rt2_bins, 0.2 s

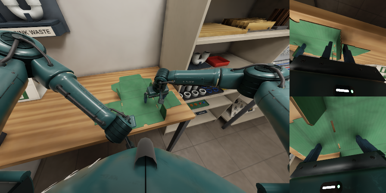R 531 -59 17, 26 8 -96, -29 96 1, 110. L 363 111 33, 59 17 -79, -28 96 0, 34. Base. Head 0 45. Camera 110 0 461, 71 0 -71, 1 -100 0

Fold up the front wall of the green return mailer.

0 128 128 126 128 128 128 0 128 127 128 128 128 127 176 128 128 128 128 128
